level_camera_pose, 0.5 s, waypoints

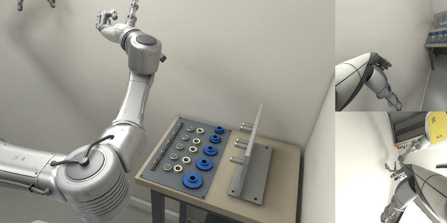R -140 234 844, 1 -50 86, -87 42 26, 104, tips 9 -10 133, 26 112 135, 7 113 135, -11 43 72. L -526 307 1158, 0 100 0, -87 0 -50, 104, tips 9 10 133, 25 -112 135, 6 -113 135, -11 -113 131. Base. Camera 758, 0 58 81, 100 0 0
R465559461501450586413542526104t500500500i500500500m500500500r500500500 L369577540500600500413500450104t500500500i500500500m500500500r500500500 B500500500

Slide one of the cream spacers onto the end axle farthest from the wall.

R510598459557530577438455564104r501500501 L369577539500600500413500450104
